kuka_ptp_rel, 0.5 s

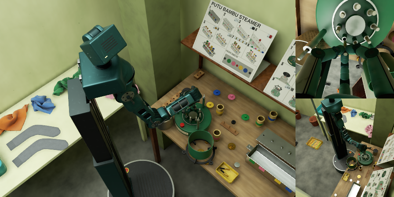R joints -13 13 92 42 -105 96, 420 151 158, -1 1 -100, 31 -95 -1, 3, tips 0 -9 151, 9 5 151, -9 5 151. Torso joints 845. Base. Camera 111 -838 1648, 5 61 -79, 97 -22 -11

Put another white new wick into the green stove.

PTP_REL {A1 -0.04, A2 -0.06, A3 -0.99, A4 -0.17, A5 0.80, A6 -0.67}
GRIP(0.0)
